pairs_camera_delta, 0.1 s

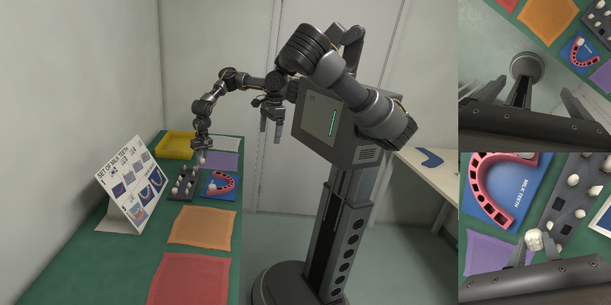R -150 38 1462, -6 90 43, -85 18 -50, 32. L 156 -70 1049, -5 90 43, -33 -42 85, 110. Base. Camera 1588, 6 -90 -43

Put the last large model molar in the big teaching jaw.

R: position x=+28 y=+0 z=+4 rotation rx=+0.2 ry=-8.0 rz=-4.2 grip=-32 | L: position x=+0 y=+0 z=+0
